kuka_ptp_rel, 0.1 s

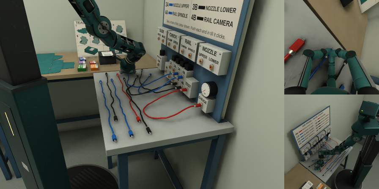R joints 15 24 43 40 -85 -19, 547 42 19, 61 48 -64, 79 -48 39, 0, tips 0 -11 150, 1 1 144, -10 6 150. Torso joints 840. Base. Camera -360 -697 444, 73 50 -46, 57 -82 2

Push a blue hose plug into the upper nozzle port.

PTP_REL {A1 0.02, A2 -0.35, A3 1.07, A4 -0.05, A5 -0.56, A6 0.43}
GRIP(27.8)
